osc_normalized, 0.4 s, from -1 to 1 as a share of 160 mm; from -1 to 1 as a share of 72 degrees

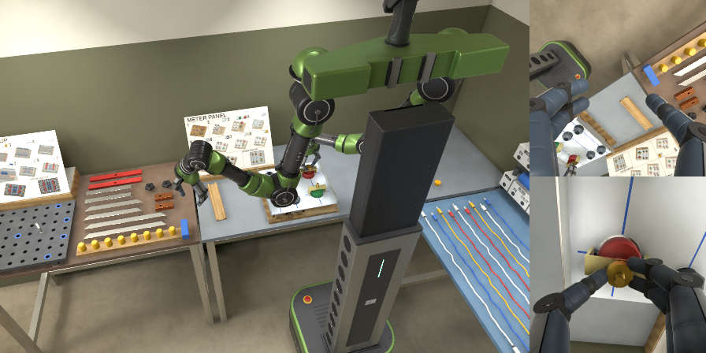R 480 53 113, 1 1 -100, -21 98 1, 19, tips 0 -18 144, 12 18 145, -12 18 146. L 151 635 379, 0 0 -100, 67 74 0, 64, tips 0 41 145, 12 -40 146, -12 -40 146. Base. Camera -909 614 1423, 71 -17 -68, -25 -97 -2

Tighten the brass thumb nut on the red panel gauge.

[-0.010, 0.003, -0.003, 0.001, 0.000, -0.571, 0.93, 0.000, 0.000, 0.000, 0.000, 0.000, 0.000, 0.000, 0.000, 0.000, 0.000, 0.000, 0.000, 0.000, 0.000, 0.000, -0.01, 0.000, 0.000, 0.000, 0.000, 0.000, 0.000, 0.000, 0.000, 0.000, 0.000, 0.000, 0.000]
